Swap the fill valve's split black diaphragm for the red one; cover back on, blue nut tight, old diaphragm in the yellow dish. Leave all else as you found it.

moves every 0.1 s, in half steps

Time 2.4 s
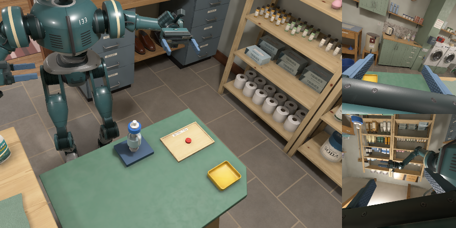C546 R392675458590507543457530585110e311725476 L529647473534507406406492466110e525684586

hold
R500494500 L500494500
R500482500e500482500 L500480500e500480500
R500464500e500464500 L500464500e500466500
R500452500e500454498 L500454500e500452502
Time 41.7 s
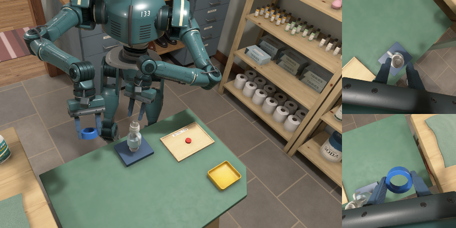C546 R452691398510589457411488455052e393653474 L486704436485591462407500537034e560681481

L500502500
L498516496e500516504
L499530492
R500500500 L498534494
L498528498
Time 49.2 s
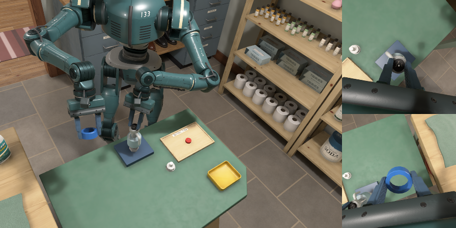C546 R452691398510590457411488455052e393653474 L486717435485592463407500537025e560687484

hold
L500500500500500500496
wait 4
L504476498
L514458495500498500500
L539476491500492500500
L565506484498486500500
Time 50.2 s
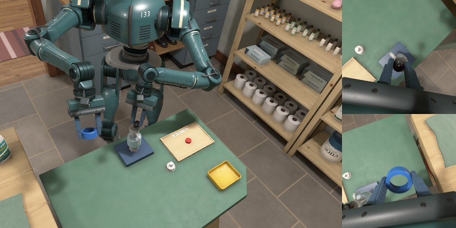C546 R452691398510590457411488455052e393653474 L490711434486592463406500534025e562685483

L586526478498480500500
L596534477500478500500
L598536477498478500500
L600536477498478498500
L598534477498480498500
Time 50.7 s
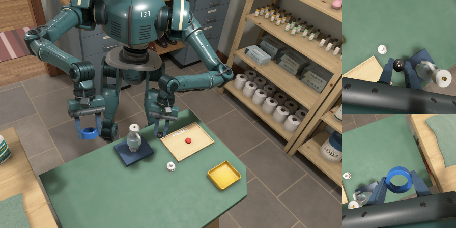C546 R452691398510590457411488455052e393653474 L515720427494591459401500515025e577686494

L596534477498480500500
L598536477498478500500
L598534477498478500500
L596534477498480500500
L596534479498480500500
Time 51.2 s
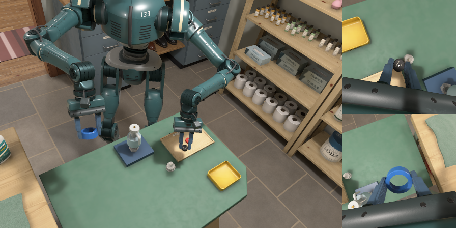C546 R452691398510590457411488455052e393653474 L542729420502591458400500495025e586685504

L598536477498478500500
L598536477498478500500
L598534477498478498500
L598534479498480498500
L596534479498480500500
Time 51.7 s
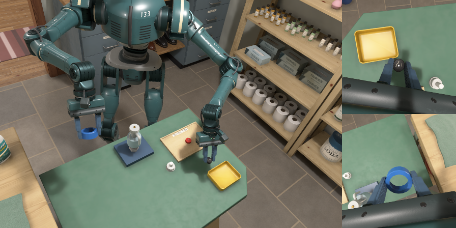C546 R452691398510590457411488455052e393653474 L569739414511590458403500475025e589685508

L592532478498480500500
L577528481498482500500
L559520486498486500500
L531510492
hold
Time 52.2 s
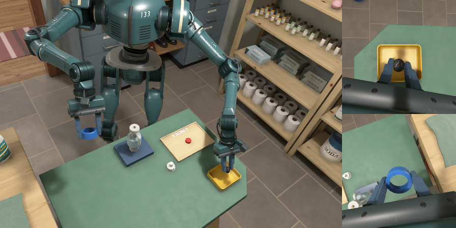C546 R452691398510590457411488455052e393653474 L588746410517590459408500461025e588686506

hold
hold
hold
hold
L498518498
L498536498
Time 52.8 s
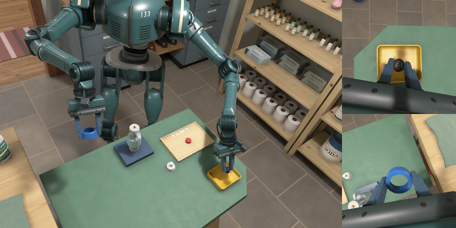C546 R452691398510590457411488455052e393653474 L588746410517590459408500462025e587687506

L498542498
L498534500
L500530502
L502526500
L500516500
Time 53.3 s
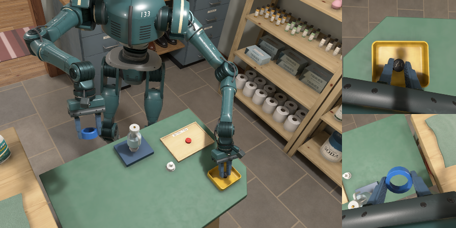C546 R452691398510590457411488455052e393653474 L588757409517590459408500462025e584690505

hold
hold
L500502500500500500513
hold
hold
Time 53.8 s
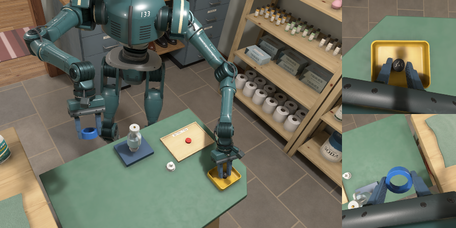C546 R452691398510590457411488455052e393653474 L588757409517589459408500462035e584691505

hold
hold
hold
L500476500
L498454502500500500506
L487450517502500500500
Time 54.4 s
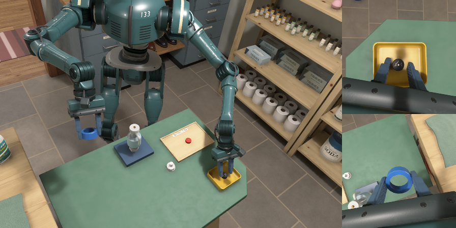C546 R452691398510590457411488455052e393653474 L587752409517589459408500462040e586689506

L472458534502504500500
L454476557502506500500
L441492574504508502500
L434502582506510502500
L434502582504510502500
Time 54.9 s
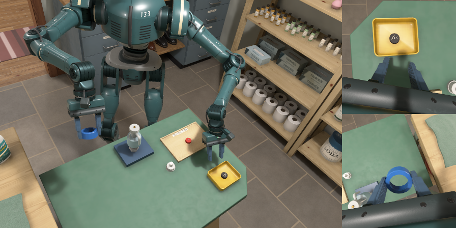C546 R452691398510590457411488455052e393653474 L574746425514591460406500467044e594685517

L432502584504510502500
L434500582504508502500e518482527
L432500582506508502500
L434500580506510500500
L445502566504508500500
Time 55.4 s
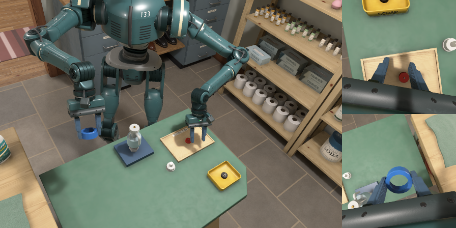C546 R452691398510590457411488455052e393653474 L558746446510592462403500475044e599681525

L461502547502506502500
L480502527
L493502510
hold
hold
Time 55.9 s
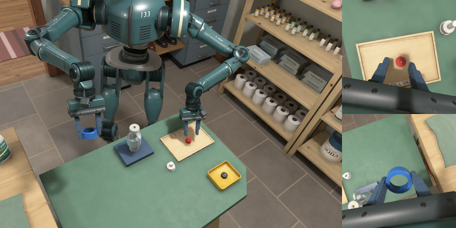C546 R452691398510590457411488455052e393653474 L551747455508592463402500478044e600681527

L495514492
L491528485
L493532487
L496530494
L498526500
